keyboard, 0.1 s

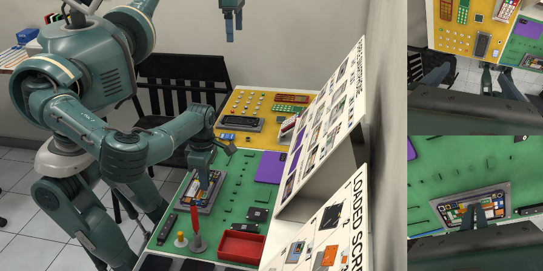R -44 723 955, -1 100 -1, -30 -1 -95, 7. L 70 439 1369, 0 100 0, -29 0 -96, 110. Base. Camera 759, -3 51 86, 100 7 0

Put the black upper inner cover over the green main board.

R> d3 r4 s3 z40
